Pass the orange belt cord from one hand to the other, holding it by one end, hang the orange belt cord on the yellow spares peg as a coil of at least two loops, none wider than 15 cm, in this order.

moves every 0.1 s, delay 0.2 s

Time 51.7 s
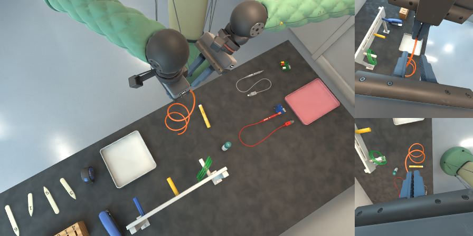C573 R494656315500600500444500583003e402620401 L508652323437564457444500583026e656632400

hold
hold
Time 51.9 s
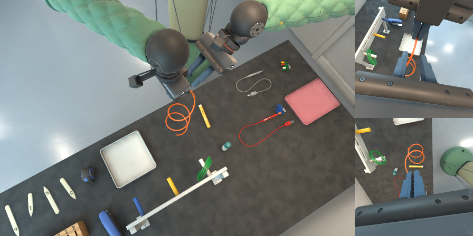C573 R494656315500600500444500583003e402620401 L508652323437564457444500583026e656632400

hold
hold
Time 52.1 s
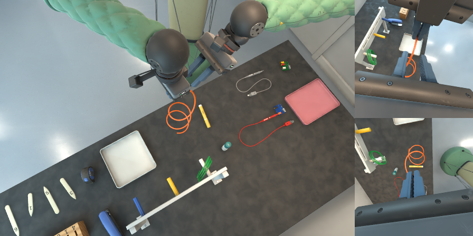C573 R494656315500600500444500583003e402620401 L508652323437564457444500583026e656632400

L494504499
L489509495
